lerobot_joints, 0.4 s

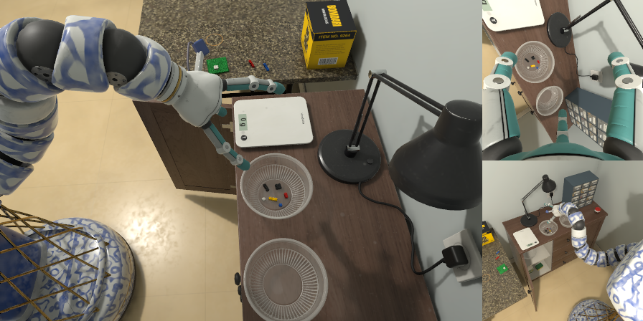R joints -20 15 -20 29 -54 -36 36, 824 78 679, 68 7 -73, 57 -68 47, 142, tips 0 -82 147, 71 41 147, -71 41 147. Torso joints 580. Camera 812 -266 1148, 0 49 -87, 100 -5 -3
{"j1.pos": -20.0, "j2.pos": 15.0, "j3.pos": -19.9, "j4.pos": 29.1, "j5.pos": -53.7, "j6.pos": -36.4, "j7.pos": 36.1, "grip.pos": 100, "thumb_x.pos": 0.0, "thumb_y.pos": -81.9, "thumb_z.pos": 146.7, "index_x.pos": 70.8, "index_y.pos": 40.8, "index_z.pos": 146.7, "middle_x.pos": -70.8, "middle_y.pos": 40.8, "middle_z.pos": 146.7, "t1.pos": 579.8}

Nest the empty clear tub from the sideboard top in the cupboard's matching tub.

{"j1.pos": -13.1, "j2.pos": 13.5, "j3.pos": -26.2, "j4.pos": 31.9, "j5.pos": -52.4, "j6.pos": -36.3, "j7.pos": 53.2, "grip.pos": 100, "thumb_x.pos": 0.0, "thumb_y.pos": -81.8, "thumb_z.pos": 146.7, "index_x.pos": 70.7, "index_y.pos": 40.7, "index_z.pos": 146.8, "middle_x.pos": -70.7, "middle_y.pos": 40.7, "middle_z.pos": 146.8, "t1.pos": 579.8}
